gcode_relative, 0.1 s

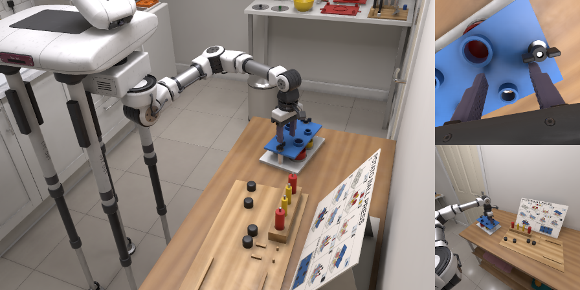R 723 169 109, 0 0 -100, -50 -87 0, 53. Base. Camera 1005 -1051 967, -34 74 -58, 92 38 -6

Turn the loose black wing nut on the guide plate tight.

G91 G1 X7.6 Y-5.2 Z-0.1 A0.3 B0.4 C1.7 S52.7
